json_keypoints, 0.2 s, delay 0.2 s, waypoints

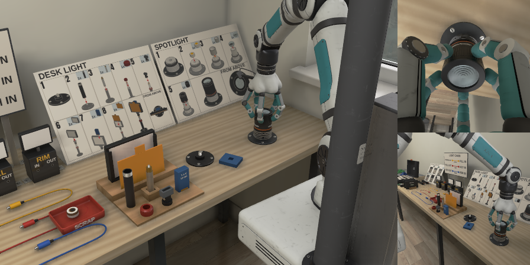R 586 -220 90, 0 1 -100, -56 -83 0, 58, tips 0 -37 146, 32 -14 147, 24 26 146, -23 30 146, -36 -12 147. Base. Camera -424 683 753, 74 -47 -48, -55 -84 -2
{"arm": {"points": [585.8, -221.0, 210.1, 607.4, -188.3, 90.2, 563.8, -252.3, 90.0], "thumb": [0.0, -36.7, 146.1], "index": [32.2, -13.9, 146.5], "middle": [24.3, 26.3, 146.3], "ring": [-22.9, 30.1, 146.3], "little": [-36.4, -11.9, 146.9]}, "base": [0.0, 0.0, 0.000]}

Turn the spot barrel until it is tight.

{"arm": {"points": [582.1, -219.4, 246.8, 611.0, -175.0, 126.9, 551.9, -262.4, 126.8], "thumb": [0.0, -51.0, 146.1], "index": [50.1, -16.3, 145.9], "middle": [30.0, 42.7, 145.9], "ring": [-30.5, 41.3, 146.4], "little": [-48.7, -16.1, 145.9]}, "base": [0.6, 0.5, 0.000]}
